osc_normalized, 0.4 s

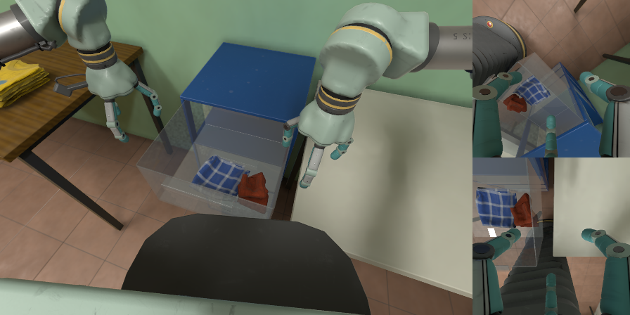R 385 -126 938, 0 0 -100, -69 -72 0, 107, tips 0 -62 147, 53 31 146, -54 31 147. L 468 299 942, 0 0 -100, 45 89 0, 103, tips 0 59 147, 52 -30 147, -52 -30 147. Base. Camera 100 7 1308, 60 5 -80, 9 -100 0

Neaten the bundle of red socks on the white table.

done
